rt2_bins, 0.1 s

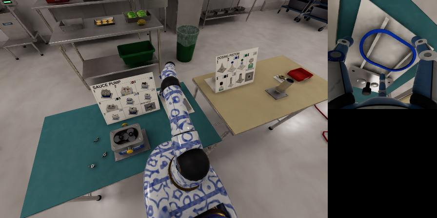R 677 -166 44, 0 -1 -100, 0 -100 1, 140, tips 0 -78 147, 68 39 147, -67 39 146. Base. Head -20 54. Camera 8 126 809, 55 -20 -81, -34 -94 0

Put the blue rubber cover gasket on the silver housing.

0 129 128 123 128 128 128 4 128 128 128 128 128 128 128 128 128 128 128 128 128 128
